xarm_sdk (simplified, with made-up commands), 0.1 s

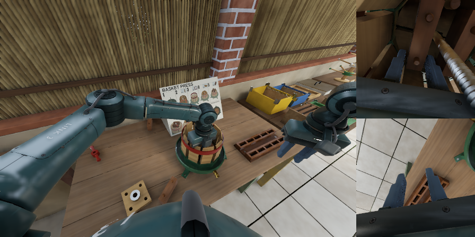R 361 -326 234, 1 0 -100, 33 94 1, 35. L 445 -59 110, 0 -1 -100, 50 -87 0, 35. Base. Camera 114 8 569, 76 7 -64, 9 -100 0
right.set_servo_cartesian([361.0, -326.4, 233.5, 179.7, 0.3, 160.6])
right.set_gripper_position(270)
left.set_servo_cartesian([445.3, -58.5, 109.9, 179.7, 0.2, 29.7])
left.set_gripper_position(270)
base.move(0.0, 0.0, 0.0)

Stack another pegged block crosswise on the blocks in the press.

left.set_servo_cartesian([445.3, -58.6, 116.9, 179.8, 0.1, 29.7])
left.set_gripper_position(309)
